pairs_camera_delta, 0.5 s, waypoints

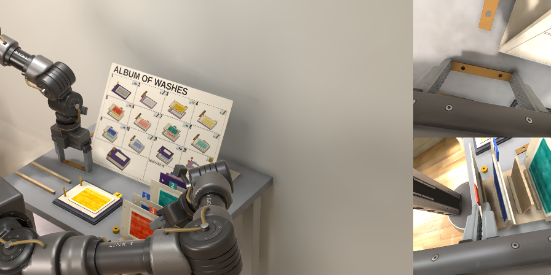R -120 209 1599, -65 43 62, 59 -22 77, 4. L -388 74 1960, 2 84 55, 85 27 -45, 96. Camera 1136, -2 -84 -54

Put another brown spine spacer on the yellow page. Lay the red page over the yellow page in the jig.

R: position x=+8 y=-116 z=-40 rotation rx=-3.4 ry=-1.2 rz=+3.9 grip=-4 | L: position x=+4 y=-26 z=-63 rotation rx=-0.8 ry=-19.7 rz=-12.7 grip=-3
